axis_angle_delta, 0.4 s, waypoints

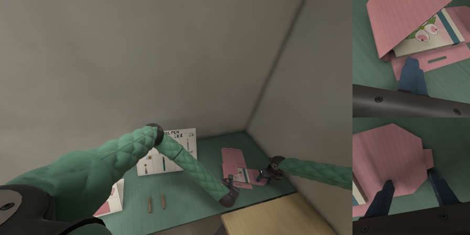R 728 -380 13, 0 3 -100, 19 -98 -3, 60. L 640 -175 16, 75 -23 -62, -29 -96 0, 0. Base. Camera 141 24 910, 73 25 -64, 33 -95 0

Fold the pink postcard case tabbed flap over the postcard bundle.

right position: -0.1 1.0 -0.8; rotation: 0.96 0.24 0.15 0.5; gripper: 6.1
left position: -0.1 0.1 -1.1; rotation: 0.36 0.93 -0.02 1.4
base: 0.0 0.0 0.0
